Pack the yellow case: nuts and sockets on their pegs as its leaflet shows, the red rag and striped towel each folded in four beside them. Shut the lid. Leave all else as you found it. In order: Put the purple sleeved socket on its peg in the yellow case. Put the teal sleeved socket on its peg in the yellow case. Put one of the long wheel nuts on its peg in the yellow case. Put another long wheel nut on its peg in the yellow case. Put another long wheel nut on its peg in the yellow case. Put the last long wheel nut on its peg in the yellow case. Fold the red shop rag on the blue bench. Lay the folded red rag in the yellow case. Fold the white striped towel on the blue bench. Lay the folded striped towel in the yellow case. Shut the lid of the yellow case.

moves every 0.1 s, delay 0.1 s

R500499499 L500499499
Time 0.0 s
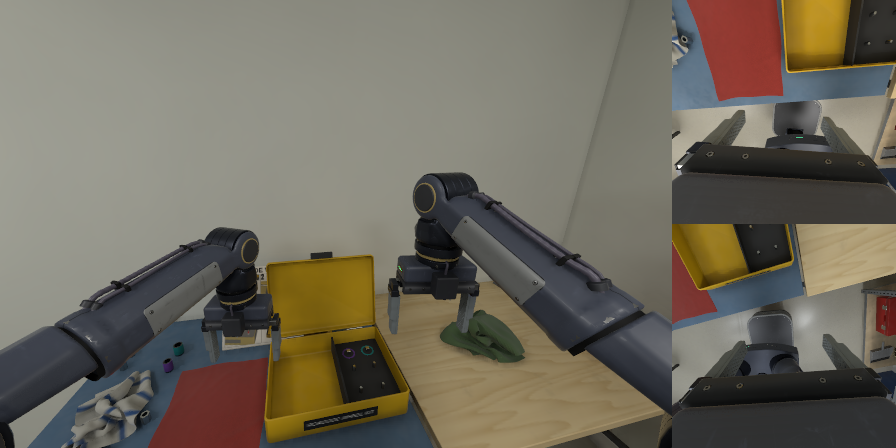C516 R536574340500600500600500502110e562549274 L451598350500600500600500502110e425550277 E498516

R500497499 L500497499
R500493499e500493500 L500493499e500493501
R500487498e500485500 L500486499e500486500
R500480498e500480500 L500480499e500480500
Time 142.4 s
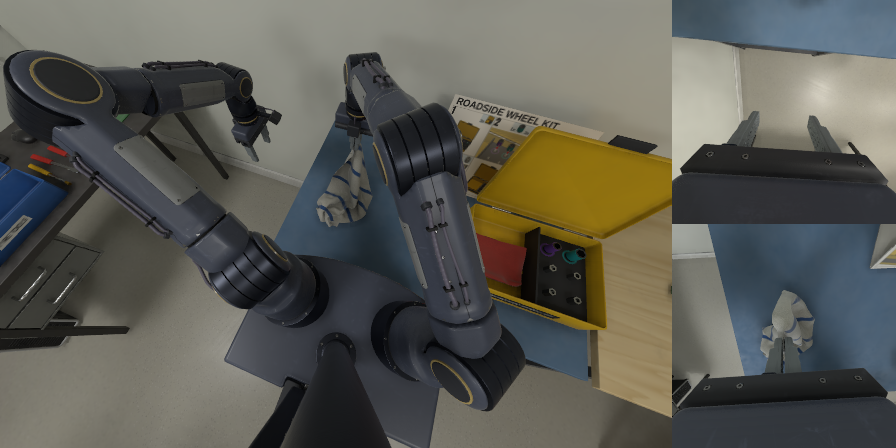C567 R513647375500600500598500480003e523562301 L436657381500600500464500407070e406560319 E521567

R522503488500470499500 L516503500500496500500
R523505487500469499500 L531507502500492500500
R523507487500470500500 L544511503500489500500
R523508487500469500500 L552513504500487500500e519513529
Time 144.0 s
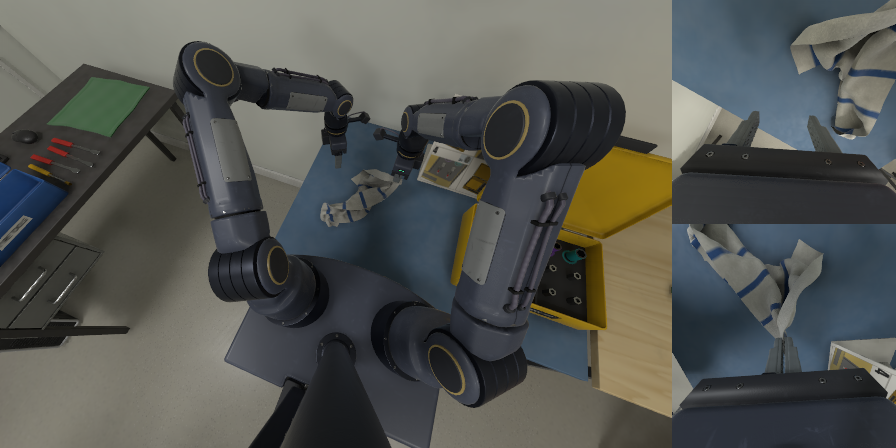C567 R544664357500600499535501593003e551553299 L496673386499600500515500401070e439575349 E521567

hold
L500499499
L499499499
hold
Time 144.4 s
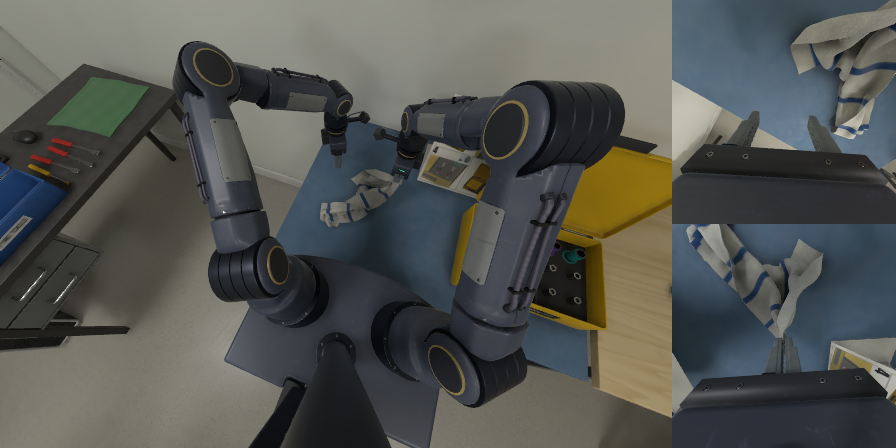C567 R544664357500600499536501593003e551553299 L496673386500600500515500401070e439575349 E521567

hold
hold
R501499499501500500500
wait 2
R500500498
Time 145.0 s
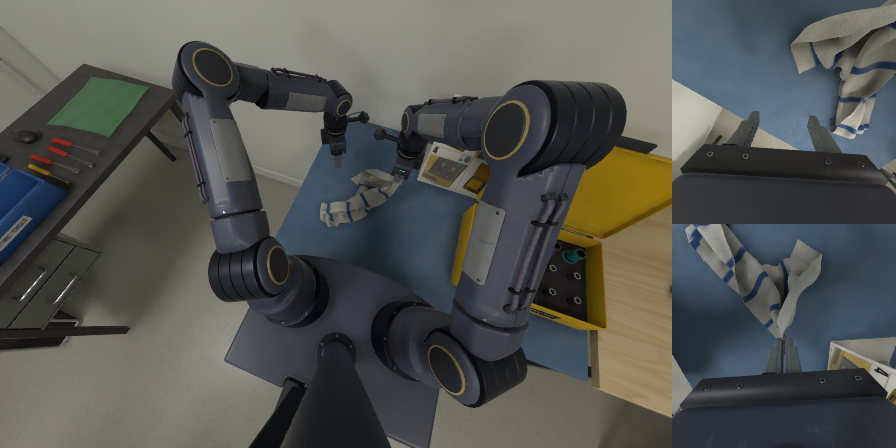C567 R544664357500600500536500593003e551553298 L496673386500600500515500401070e439575349 E521567

hold
L505504498500495500463
L515514495500487500500
L525523492501479500500
L531528489501474500500
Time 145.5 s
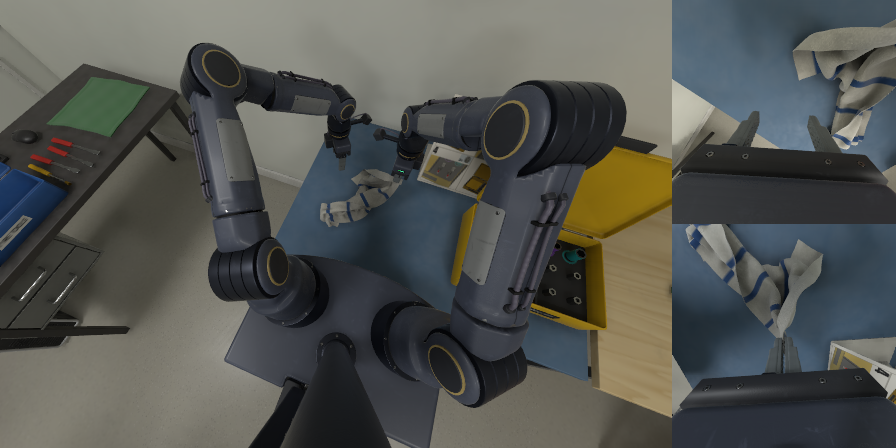C567 R544664357500600500536500593003e551553298 L500677385500600500528500404069e442576350 E521567

L529528490500476500500e527517510
L521526492500483500500
R500499499 L513525495500490499500
L508524496
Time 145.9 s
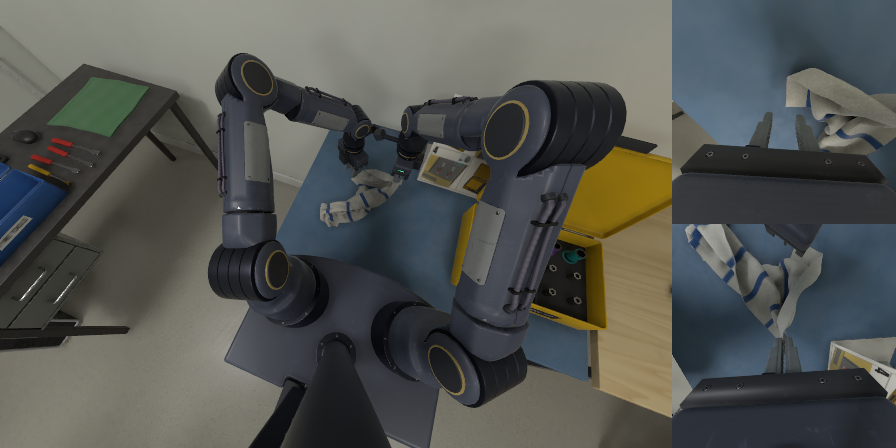C567 R544664357500600500536500593003e551553298 L510690381500600500556500417033e453583354 E521567

L506521497501499500500
L506514496
L508507496
L509503495
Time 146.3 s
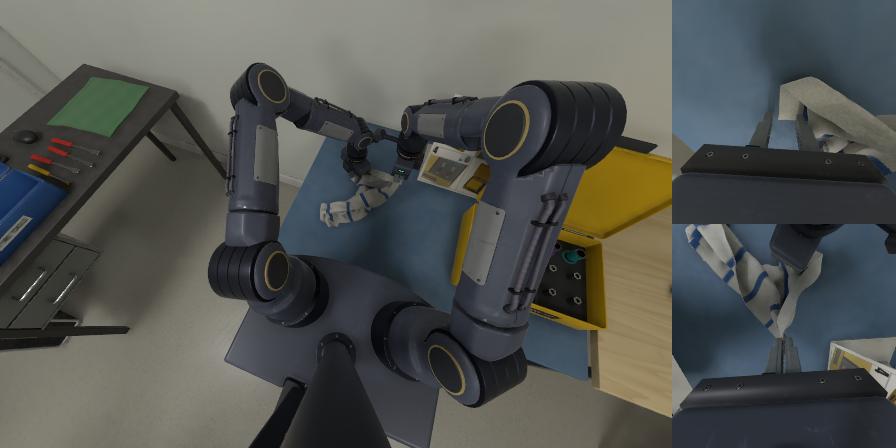C567 R544664357500600500536500593003e551553298 L513698380500600500557500418033e458588356 E521567

L508503495
L506504497
L503504498
hold
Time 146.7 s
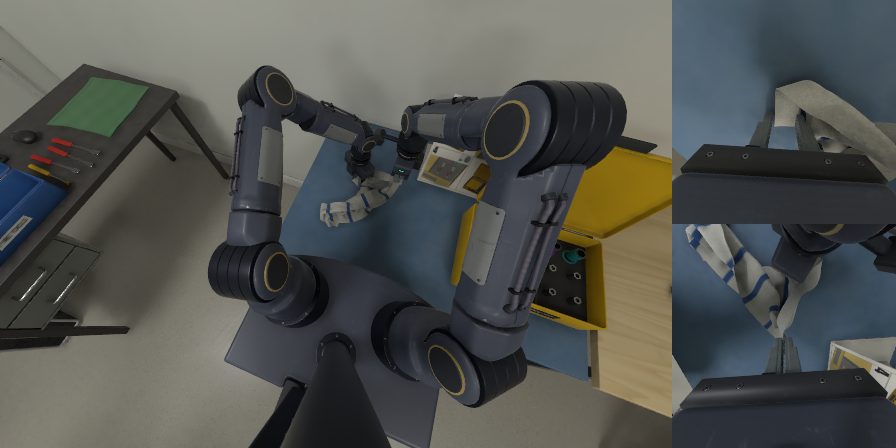C567 R544664357500600500536500593003e551553298 L516699379500600500557500418033e461589356 E521567

hold
L500502498500500500468
L500502498499501500500
L500502498499501499500
hold
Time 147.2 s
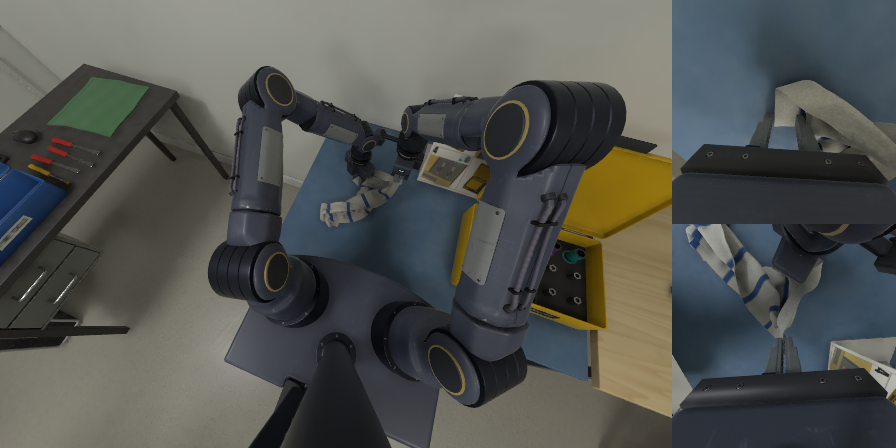C567 R544664357500600500536500593003e551553298 L516699379501600499557499418032e461590356 E521567

R500499499 L500501498500499500500
L500501499500500501500
hold
L500501499500502500500
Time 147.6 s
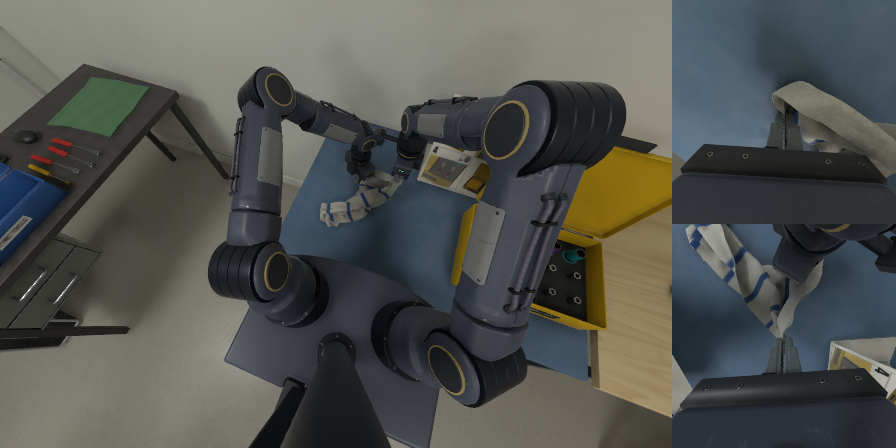C567 R544664357500600500536500593003e551553299 L516699379501600499557499418002e461590356 E521567

hold
hold
L499501498500499500500
hold
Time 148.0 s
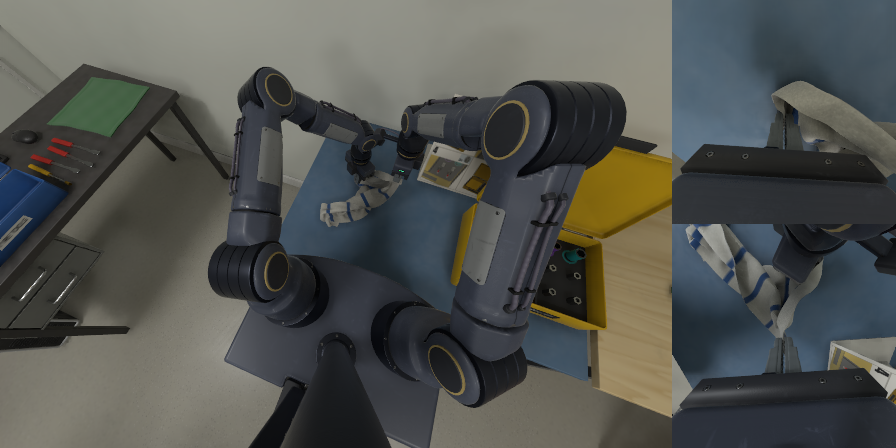C567 R544664357500600500536500593003e551553298 L516699379501600499556499417002e461590356 E521567

L500501499500499500500
L500500499
L500499499
L500499498501501500500
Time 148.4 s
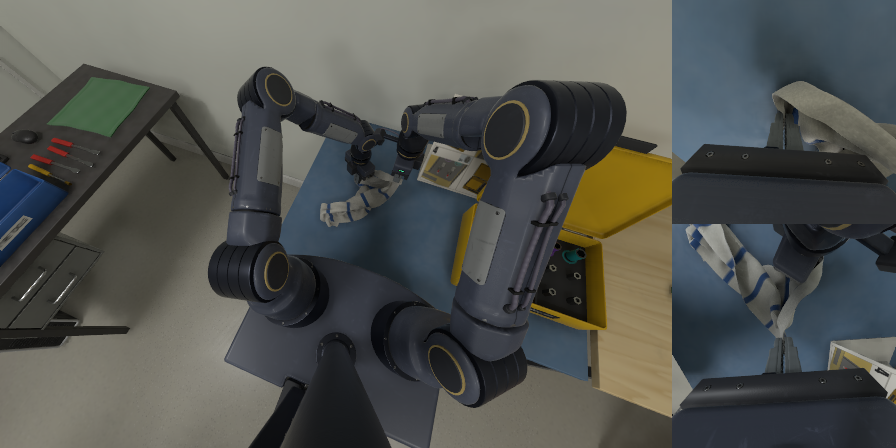C567 R544664357500600500536500593003e551553298 L516699379501600499557498418002e461590356 E521567

hold
L500499499
hold
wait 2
R507492502 L499480501500509500500e492493498
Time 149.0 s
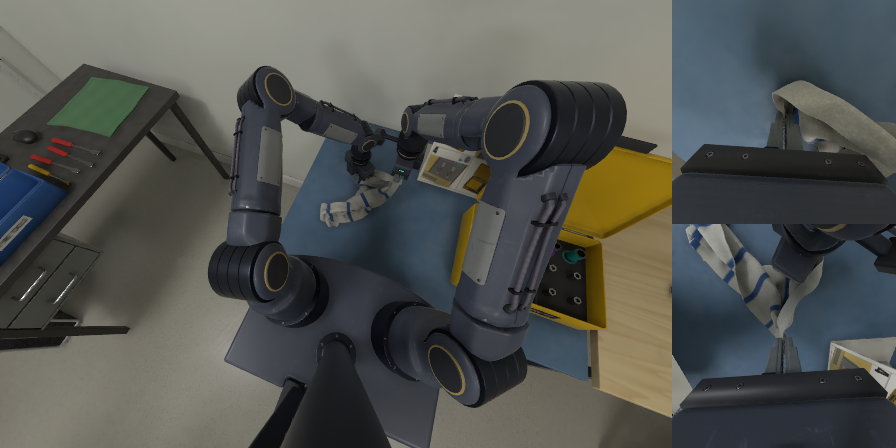C567 R544664357500600500536500593003e551553298 L516699379501600499556499417002e461590356 E521567

R513485506 L498460503500518501500e486483495
R517479509 L498445504500524501500e484475492
R518476509 L498440504500526501500e485474490
R520470509 L498436505501525501500e486474488
